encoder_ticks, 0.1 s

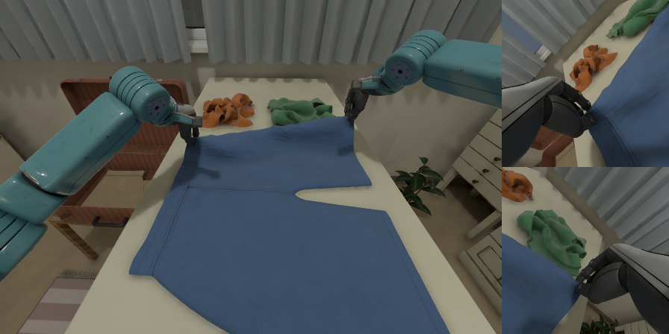R joints 127 44 -105 72 73 -54 43, 769 -335 871, 14 -2 -99, 98 -13 14, 0, tips 17 42 123, 22 56 126, 4 51 123. L joints 90 20 -51 82 35 -80 37, 740 111 833, 14 -1 -99, -98 14 -14, 0, tips 19 -42 123, 23 -59 125, 3 -56 124. Torso joints 93. Base. Head -5 41. Camera 259 -7 1148, 75 -7 -66, -9 -100 0
3493,2548,848,2865,2877,1432,2543,0,17,42,123,22,56,126,4,51,123,3075,2270,1462,2979,2447,1132,2469,0,19,-42,123,23,-59,125,3,-56,124,93,0,0,2048,1991,2514

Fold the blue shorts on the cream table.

3511,2576,853,2919,2857,1415,2568,0,20,76,104,19,30,112,5,43,119,3071,2278,1465,3003,2440,1127,2478,1,21,-74,104,19,-35,114,5,-46,119,93,0,0,2048,1990,2513
